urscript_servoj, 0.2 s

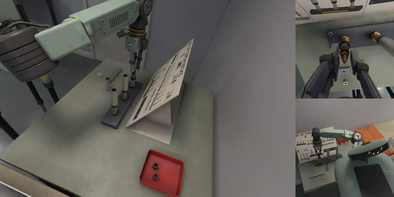R joints 17 113 -78 98 -65 98 -98, 612 290 151, 0 0 -100, 6 -100 0, 21. Torso joints 618. Base. Camera 899 -192 526, -26 65 -71, 86 49 14
servoj([0.2882, 1.9727, -1.3647, 1.7043, -1.1412, 1.7079, -1.7162])
rq_move(211)
set_torso([0.618])
set_base([0.000, 0.000, 0.0000])

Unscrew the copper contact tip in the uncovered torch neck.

servoj([0.2901, 1.9797, -1.3722, 1.7046, -1.1347, 1.6993, -1.2227])
